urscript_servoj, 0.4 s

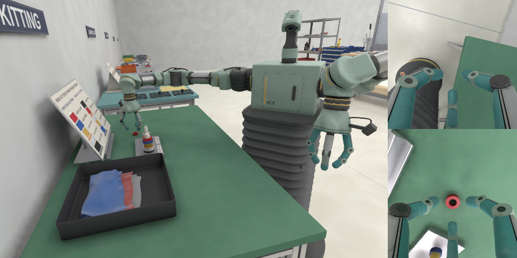R joints 73 87 -70 70 -129 113 -19, 345 -694 47, 0 0 -100, -82 58 0, 52, tips 0 -34 147, 29 17 146, -30 17 146. L joints 130 42 -127 117 -98 79 42, 468 220 140, 17 0 -99, 99 0 17, 38, tips 0 27 146, 23 -13 146, -23 -13 146. Torso joints 312. Base. Camera 1137 245 481, -77 -53 -37, -55 83 -5
servoj([1.2770, 1.5243, -1.2228, 1.2253, -2.2564, 1.9776, -0.3391]) # right
rq_move(162) # right
set_thumb([0.000, -0.034, 0.147]) # right
set_index([0.029, 0.017, 0.146]) # right
set_middle([-0.030, 0.017, 0.146]) # right
servoj([2.2773, 0.7321, -2.2128, 2.0383, -1.7185, 1.3869, 0.7340]) # left
rq_move(188) # left
set_thumb([0.000, 0.027, 0.146]) # left
set_index([0.023, -0.013, 0.146]) # left
set_middle([-0.023, -0.013, 0.146]) # left
set_torso([0.312])
set_base([0.000, 0.000, 0.0000])

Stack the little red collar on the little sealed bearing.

servoj([1.2333, 1.5283, -1.2377, 1.2298, -2.1897, 1.8889, -0.2929]) # right
set_thumb([0.000, -0.033, 0.146]) # right
set_index([0.029, 0.018, 0.146]) # right
set_middle([-0.030, 0.018, 0.146]) # right
set_thumb([0.000, 0.028, 0.146]) # left
set_middle([-0.024, -0.013, 0.146]) # left
